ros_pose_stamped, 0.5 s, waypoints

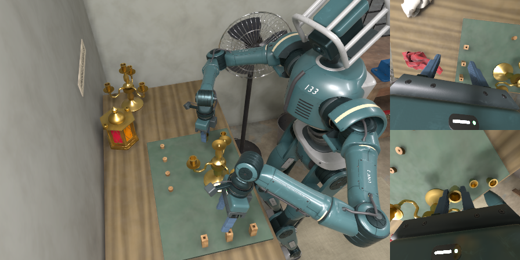R 439 -103 145, 0 0 -100, -56 -83 0, 27. L 498 335 273, 31 8 -95, -11 -99 -11, 66. Base. Camera 652 745 1081, -14 -69 -72, -97 23 -3
right_pose: {position: {x: 0.4388, y: -0.1028, z: 0.1452}, orientation: {x: -0.956, y: 0.293, z: -0.001, w: 0.002}}
right_gripper: {position: 0.0270}
left_pose: {position: {x: 0.4984, y: 0.3348, z: 0.2732}, orientation: {x: -0.985, y: 0.062, z: -0.156, w: 0.048}}
left_gripper: {position: 0.0662}
base: {forward: 0.0000, left: 0.0000, turn_left: 0.000}

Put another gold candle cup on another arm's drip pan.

right_pose: {position: {x: 0.4249, y: -0.0940, z: 0.1860}, orientation: {x: -1.000, y: 0.005, z: 0.000, w: 0.001}}
right_gripper: {position: 0.0162}
left_pose: {position: {x: 0.4984, y: 0.3347, z: 0.2733}, orientation: {x: -0.985, y: 0.062, z: -0.156, w: 0.048}}
